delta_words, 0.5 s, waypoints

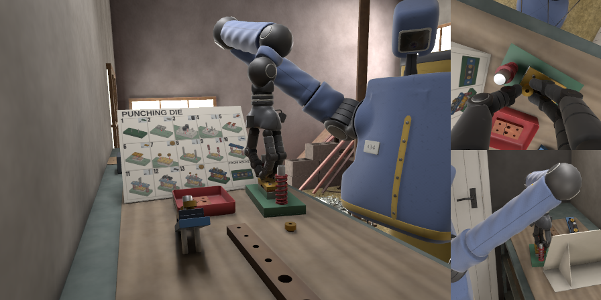R 98 189 836, 0 100 0, 55 0 -83, 11, tips 0 -18 176, 15 16 177, -15 15 177. Camera 281, 0 15 99, 100 3 0

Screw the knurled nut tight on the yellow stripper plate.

R right 1 up 1 ccw 16 open 14t500492499i500508500m500508500
